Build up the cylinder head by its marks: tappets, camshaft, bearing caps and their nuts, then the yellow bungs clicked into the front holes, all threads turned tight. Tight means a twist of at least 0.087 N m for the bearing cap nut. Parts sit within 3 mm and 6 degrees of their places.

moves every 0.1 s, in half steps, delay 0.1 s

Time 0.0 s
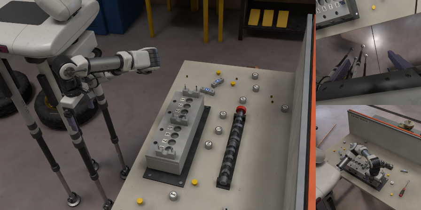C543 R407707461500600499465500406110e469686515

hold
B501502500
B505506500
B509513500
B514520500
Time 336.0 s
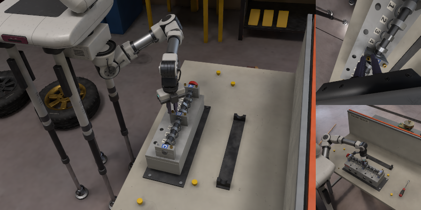C543 R488751504500600500590501544017e494696595

R500500500502390499500e503506498
R500500500500392500500e500500500
R500500500500392500500e503508501
R500500500501390502500e497494499
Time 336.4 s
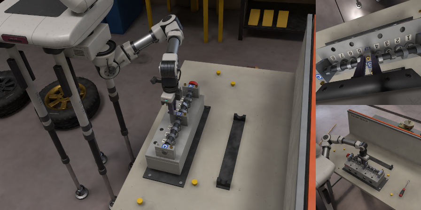C543 R488751504500600500530500595017e494697595

R500500500501390502500e499496498
R500500500502398499483e500500500
R500500500502436499500
R500500500500484500500
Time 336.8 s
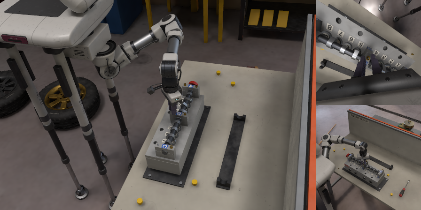C543 R488751504499600500461500592017e494697595

R500500500500542500500
R500500500500586500500
R500500500498606501500e517544496
R500500500498608501500
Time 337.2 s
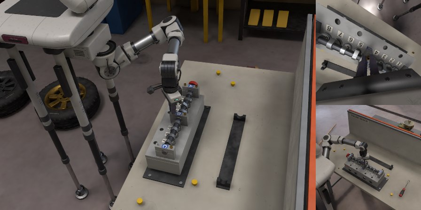C543 R488751504500600500474500597009e495699595

R500500500498608501500
R500500500498608501500e505520497
R500500500498608501500e501506502
R500500500498608501500
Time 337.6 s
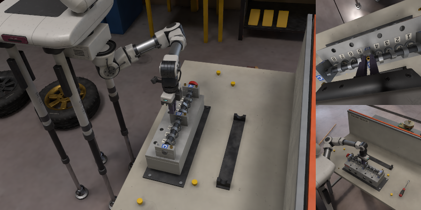C543 R488751504500600500542500591009e498707594

R500500500498610501500e499500503
R500502500498610501500
R501502502498608501500e498496501
R501502502498608501500e498494504
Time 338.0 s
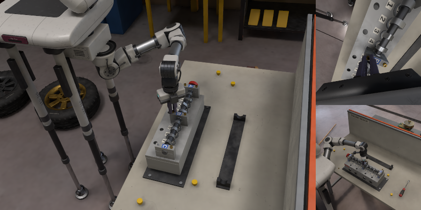C543 R488751504500600500597500522009e498708593

R501502502498608501500
R501502502500608500500e500500500
R501502502500610500500e500498500
R501502502500610500500e498494501
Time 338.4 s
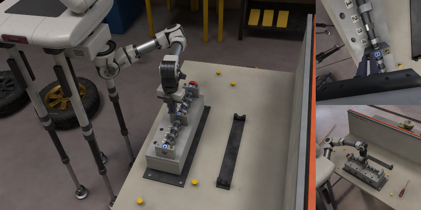C543 R488751504499600500584500446009e498707594

R501502502498608501500e498498501
R501502502498608501500
R501502502500608500500e499498503
R503502501500608500500e499496503
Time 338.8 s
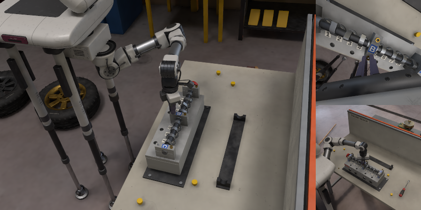C543 R488751504499600500529500404009e498708594

R503502501500608500500e498494501
R503502501498610501500e498498501
R502502499498610501500
R502502499498608501500
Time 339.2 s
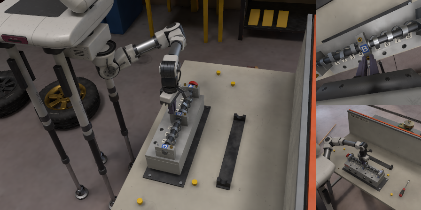C543 R488751504499600500442500418009e498707594

R502502499497608499500
R502502499497602499510
R502502499498564501508
R500502500500524500500
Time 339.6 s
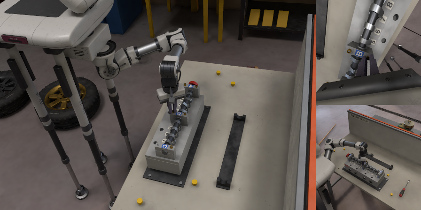C543 R488751504500600500401500483009e500714592

hold
hold
hold
hold
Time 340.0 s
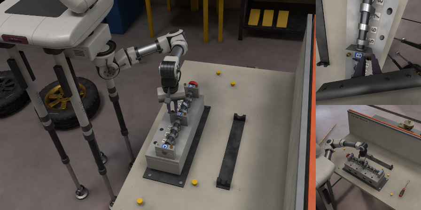C543 R488751504500600500400500494017e500715592

hold
R500500500500456500500
R500500500500410500500e491460511
R500498500500392500500e480426516
R500498500500392500500
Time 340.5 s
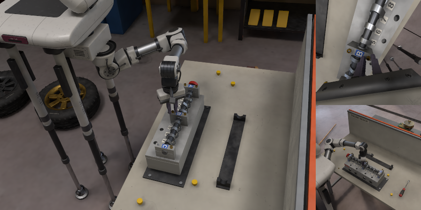C543 R488751504500600500407500462017e499711593

R500500500500390500500e487462506
R502502499500390500500
R500500500501392502500
R500498500501392502500e489472502
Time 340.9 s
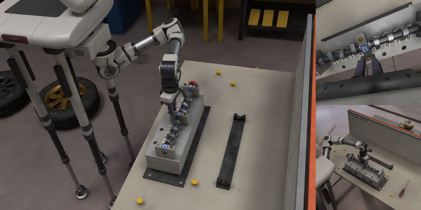C543 R488751504500600500463500407017e496700595

R500500500502392499500e495486503
R500502500502390499500e502504499
R500500500500390500500
R500498500500392500500e501502502
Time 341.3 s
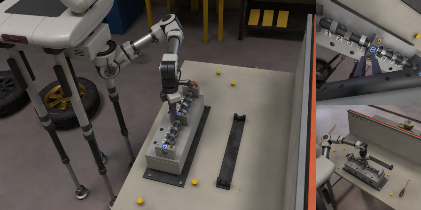C543 R488751504500600500541500409017e494697595

R500498500502392499500e500500500
R500502500502392499500e503508498
R500500500500390500500e498498501
R500500500500390500500e503508501
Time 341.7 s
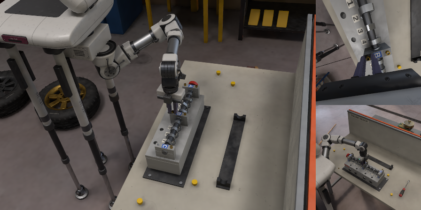C543 R488751504500600500590500457017e494697595

R500500500500390500500e499498498
R500500500500392500500e499498498
R500500500502392499500e498494501
R500500500502392499500e502504499
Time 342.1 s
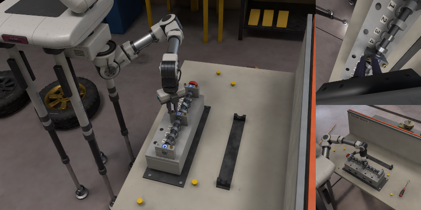C543 R488751504500600500589500545017e494696595

R500500500500390500500e500502500
R500500500500390500500e503506501
R500500500500392500500e502502499
R500500500502392499500e497492499
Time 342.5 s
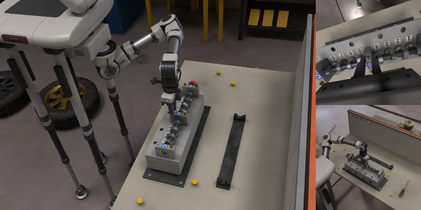C543 R488751504500600500529500596017e494697595

R500500500503390501500e499498498
R500500500500398500483
R500500500500436500500
hold
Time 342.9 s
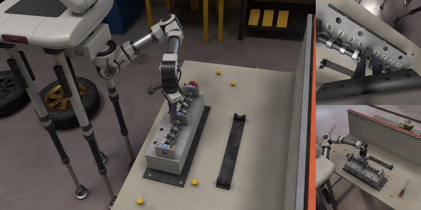C543 R488751504499600500461500592017e494696595

hold
R500502500500500500500
hold
hold
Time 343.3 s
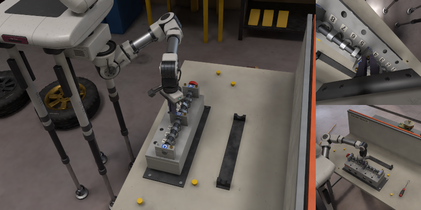C543 R488751504500600500444500583009e493694595

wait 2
R500500500500544500500e511524498
R500500500500586500500
R500500500498604501500
R500500500498604501500
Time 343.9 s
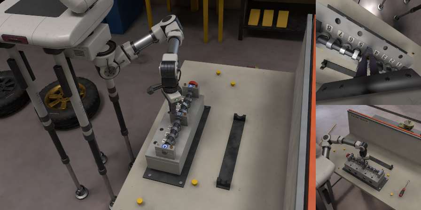C543 R488751504500600500472500596009e495698595

R500500500500604500500
R500500500500604500500e514542496
R500500500498604501500e506522498
R500500500498604501500e500502500
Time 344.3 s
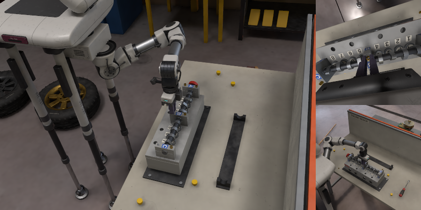C543 R488751504500600500547500588009e498706594

R500500500498604501500
R500500500498604501500e499498503
R500500500498604501500
R501500502500604500500e502506499
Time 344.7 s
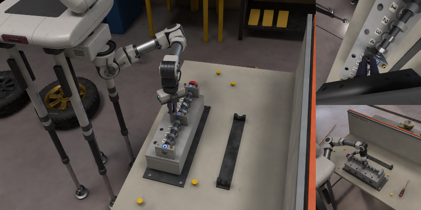C543 R488751504500600500592500540009e498707594

R501500502500606500500e498494501
R501500502498606501500
R501500502498604501500e499500503
R501500502500604500500e498492504
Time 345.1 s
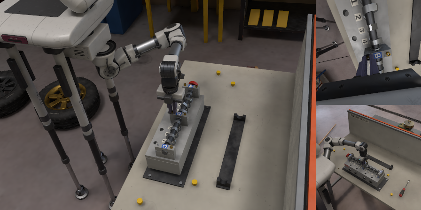C543 R488751504500600500593500464009e498708594

R501500502500604500500
R501500502500604500500e498496501
R501500502498604501500e498496501
R501500502498600501500
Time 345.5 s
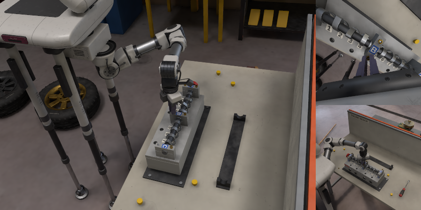C543 R488751504499600500533500406009e498708594

R501500502500580500500e498494501
R500500500500558500500e495480503
R500500500500546500500
R501500502500542500500
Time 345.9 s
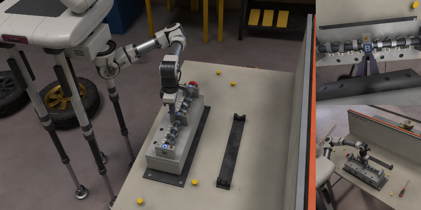C543 R488751504499600500474500403009e498707594

R501500502500542500500
R500500500500544500500
R500500500500544500500e496486505
R500500500500542500500e493476507
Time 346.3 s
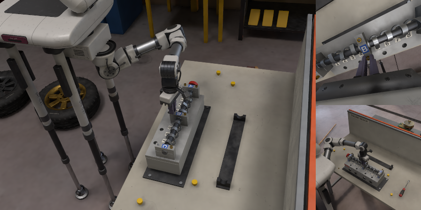C543 R488751504499600500445500416009e499709593

R500500500500492500500e503512498
hold
hold
hold
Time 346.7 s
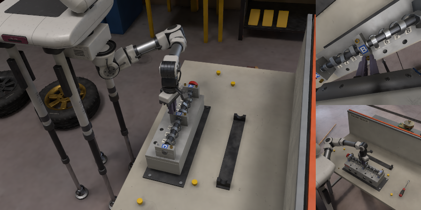C543 R488751504499600500441500419009e499709593

hold
R500500500500498500510
hold
hold
hold
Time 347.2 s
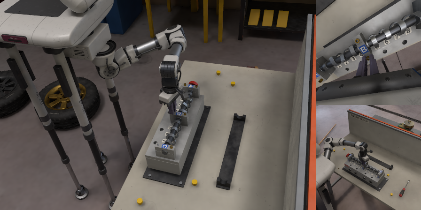C543 R488751504499600500441500419009e499709593

R500496500500496500500
R502484499500488500500
R504470499500476500500
R516468494500452500500
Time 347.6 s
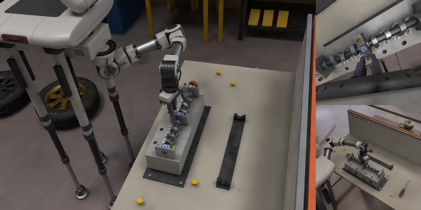C543 R488750504499600500445500417019e498708593

R527476489500432500500
R536488486502424499500
R539498483502422499500
R539506483499420498500
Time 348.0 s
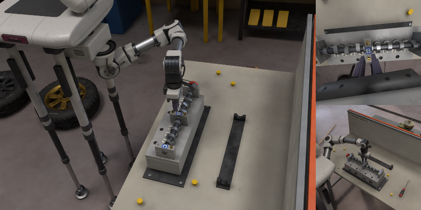C543 R492745503499600500479500402019e497702592

R536514486499424498500
R525524491500438500500
R513530494500454500500
R503524498499476498500
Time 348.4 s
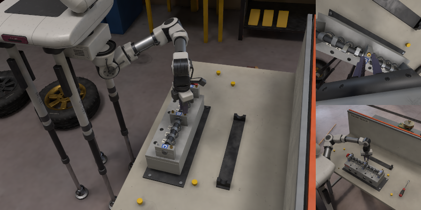C543 R501747500500600500539500408019e496698590

R500514500
R501506502500500500500
hold
R500500500
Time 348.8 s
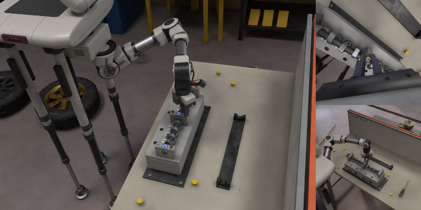C543 R501751499500600500549500413019e497699590

hold
R500500500500500500481
R500500500
hold
hold
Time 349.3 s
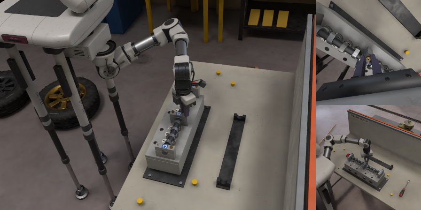C543 R501751499500600500549500413011e497699590

R500500500500504500500
R500500500500522500500
R500500500500538500500
R500500500500534500500
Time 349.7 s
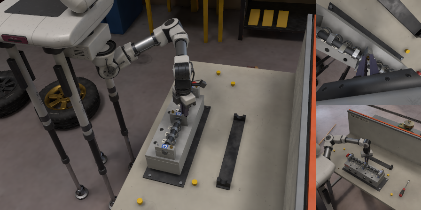C543 R501751499500600500546500411009e497700590

R500500500500496500500
hold
hold
hold
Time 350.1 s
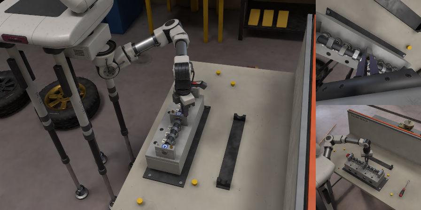C543 R501751499500600500537500407009e497700590

hold
R500500500500500500510
hold
hold
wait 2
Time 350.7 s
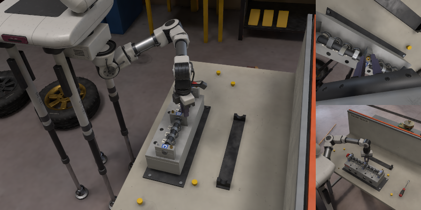C543 R501751499500600500537500407019e497700590

R500486500
R501472504500498500509
R497468531500496500500
R495474564500492500500
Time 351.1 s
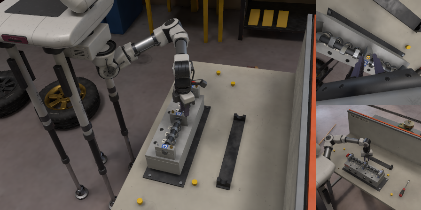C543 R501748500500600500538500407028e497699590

R492484589500492500500
R491494602500490500500
R492498607501490502500
R490500608501490502500
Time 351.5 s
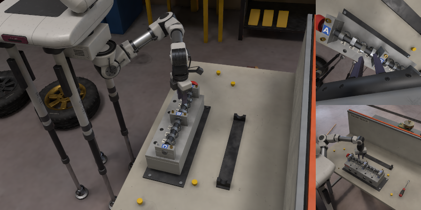C543 R500745514500600499542499409028e491698607

R490500608500490500500
R492500607500490500500
R491508605501492502500
R490522603501492502500
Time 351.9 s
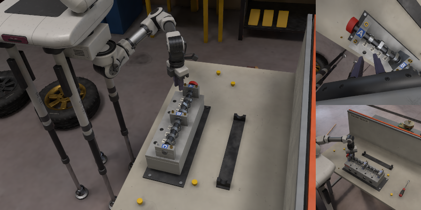C543 R497744540500600499550499413028e478702628

R492540597503490501500
R492554589502490499500
R493568579500490500500
R492578570501490502500
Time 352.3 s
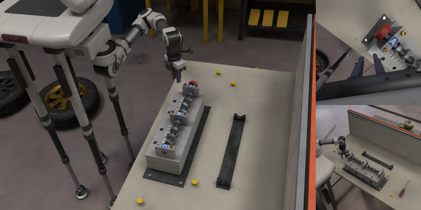C543 R496751558500600500555500416028e463711644

R493586562501490502500
R496590555500490500500
R497592543502492499500
R497592528502494499500
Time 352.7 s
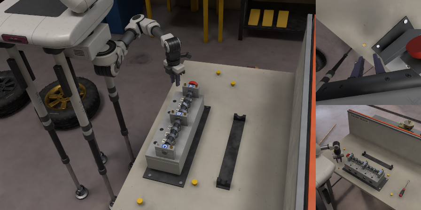C543 R494770575500600499562500421028e449723654

R497576514
R499554503500498500500
R500532500
R500516500
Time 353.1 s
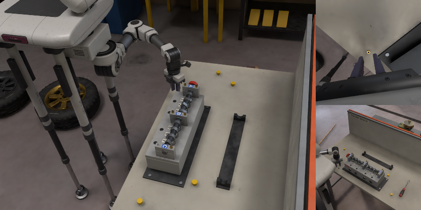C543 R493787578500600500564500423028e445731655

R500506500
hold
hold
R501506502500474500500
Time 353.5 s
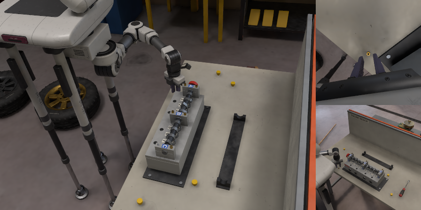C543 R493789578500600500564500423028e445732655

R501514502500446500500
R501518502500434500500
R503518501500436500500
R502520499500458500500
